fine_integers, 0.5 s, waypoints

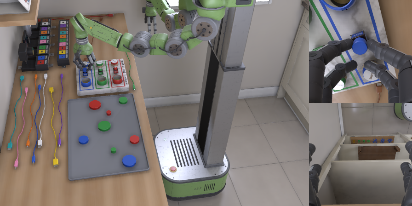R 187 -543 -4, 0 0 -100, 0 100 0, 126, tips 18 -74 147, 18 74 147, -18 74 147, -18 -74 147. L 607 -55 67, 0 1 -100, 93 -37 -1, 17, tips 19 16 147, 18 -18 147, -18 -12 146, -18 14 146. Base. Camera 551 1483 1157, -15 -74 -66, -98 17 3
18736,-54285,-426,-4,-31403,-23,12610,1842,-7385,14667,1842,7366,14673,-1842,7366,14673,-1842,-7366,14673,60746,-5513,6744,-25924,-17617,-2,1727,1866,1555,14675,1842,-1772,14703,-1842,-1216,14562,-1842,1370,14592,0,0,0

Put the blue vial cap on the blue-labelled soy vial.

18739,-54283,-428,-4,-31400,-4,12610,1842,-7381,14668,1842,7362,14675,-1842,7362,14675,-1842,-7362,14674,60264,-5283,6644,-28679,-12770,28,233,1861,1319,14581,1842,-1125,14506,-1842,-1148,14462,-1842,1272,14493,-1,4,0
